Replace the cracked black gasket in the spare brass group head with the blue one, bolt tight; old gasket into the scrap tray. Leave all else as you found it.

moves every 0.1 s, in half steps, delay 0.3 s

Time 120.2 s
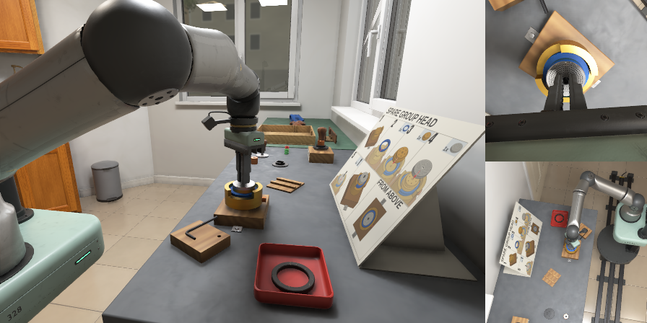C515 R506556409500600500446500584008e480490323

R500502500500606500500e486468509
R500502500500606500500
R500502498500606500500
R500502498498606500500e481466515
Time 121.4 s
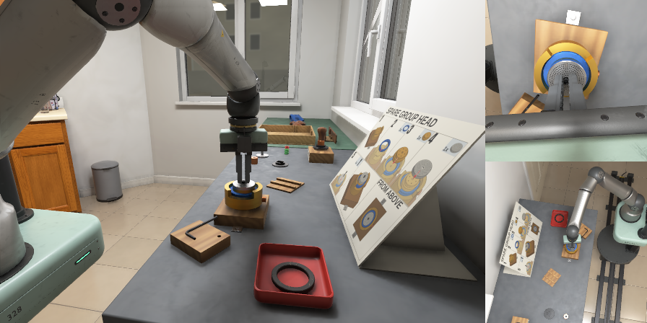C515 R506556410500600501600500496008e469469331

R500502498498606500500
R500502498500606500500
R500502498500606500500e475478527
R500502498498606500500
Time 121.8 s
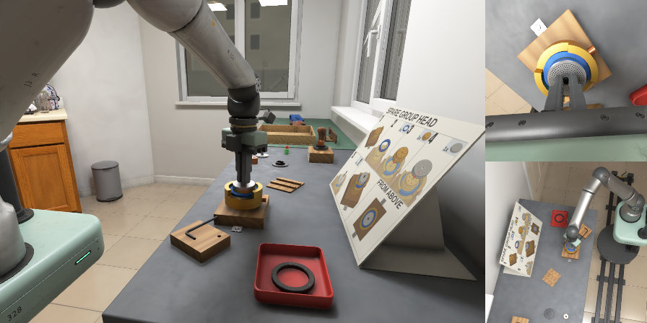C515 R506556410500600500565500424008e464462337

R500502500498606500500
R500502500498606500500e479482527
R500502500500606500500
R500502500500606500500
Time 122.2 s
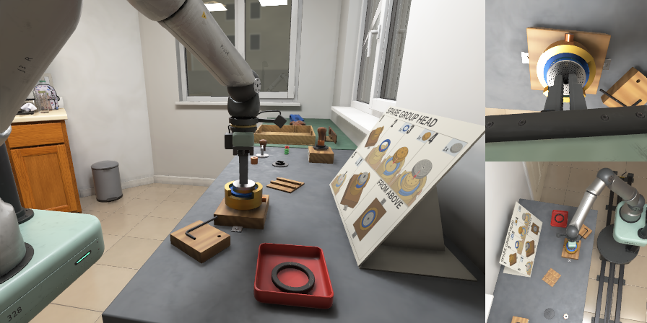C515 R506556410500600500489500401008e458457344

R500502500500608500500
R500502500500608500500e483490523
R500502500500600500510
R500502500500560500509
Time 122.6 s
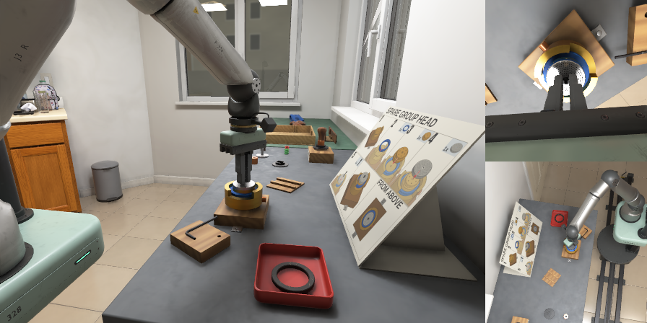C515 R506556409500600500427500432008e454453350

R500502500498520500500
hold
hold
hold
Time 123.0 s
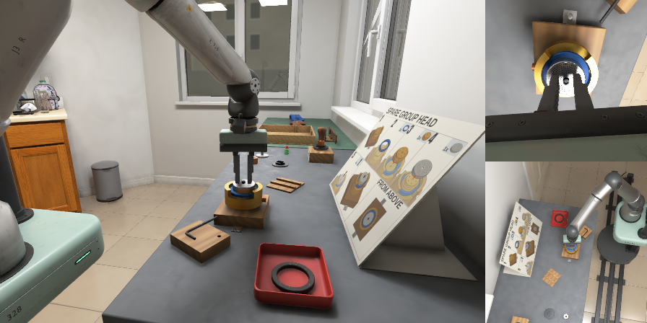C515 R506556409500600500400500503018e450451355

R500490500500498500500
R498478500500494500500
R488474491494474498500
R479478483488450497500
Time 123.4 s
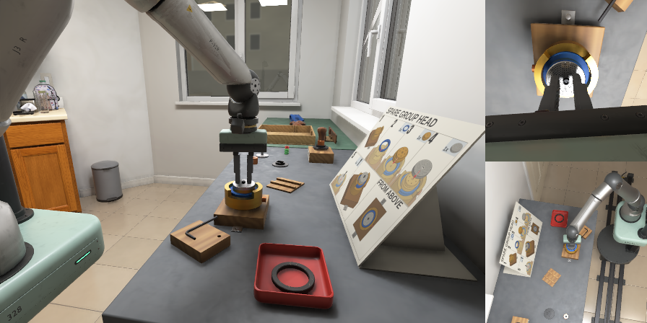C515 R506556409500600500400500504018e450451355

R469488479482428499500
R465498472476412501500e488492491
R463502472474406507500
R467502473472404511500
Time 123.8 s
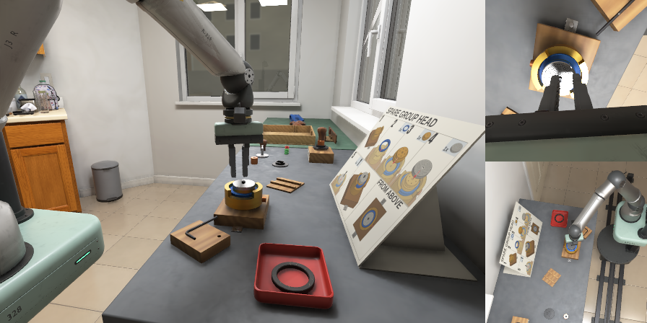C515 R502551407502600494403501477018e447449354

R467504477469404513500
R467508477469406517500
R469512477467408523500
R471518479465410527500e522514505
